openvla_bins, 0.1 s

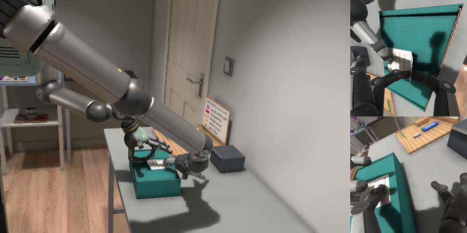R 20 196 1256, -22 21 95, 95 28 16, 100, tips 0 -60 145, 23 102 129, 0 57 146, -23 102 129. L -105 168 1232, 37 82 44, -89 44 -7, 0, tips 0 13 129, 23 -91 138, 0 -2 130, -23 -92 138. Base. Camera 695, 8 -93 -35

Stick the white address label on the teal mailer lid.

128 126 127 128 128 128 200 128 128 128 128 128 128 128 128 128 128 128 128 128 128 128 128 128 128 0 128 128 128 128 128 128 128 128 128 128 128 128 128 128 128
